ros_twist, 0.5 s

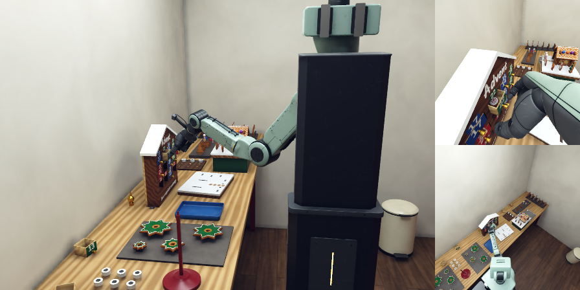R 468 663 1086, -11 57 -81, 99 8 -8, 42, tips 20 14 149, 20 98 150, 8 52 90, -14 49 79. Base. Camera -1184 151 1611, 95 17 -28, 17 -99 -2

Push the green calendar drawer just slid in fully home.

twist: {linear: {x: -0.027, y: 0.047, z: 0.001}, angular: {x: 0.00, y: 0.00, z: 0.00}}
gripper: {position: 0.042}
thumb: {thumb_x: 0.000, thumb_y: 0.000, thumb_z: 0.000}
index: {index_x: 0.000, index_y: 0.000, index_z: 0.000}
middle: {middle_x: 0.000, middle_y: 0.000, middle_z: 0.000}
ring: {ring_x: 0.000, ring_y: 0.000, ring_z: 0.000}
cmd_vel: {linear: {x: 0.000, y: 0.000}, angular: {z: 0.000}}
